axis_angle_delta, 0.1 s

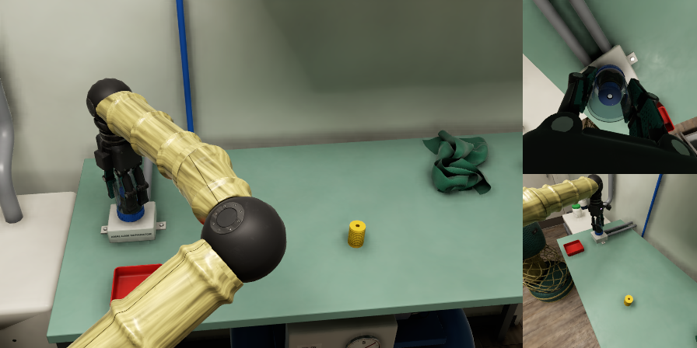R 700 0 1002, 1 0 -100, -23 -97 0, 53. Camera -5 -762 1824, 68 41 -61, 52 -86 0

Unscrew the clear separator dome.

position: -0.1 0.0 -0.2; rotation: -0.01 0.02 1.00 26.7; gripper: 4.3
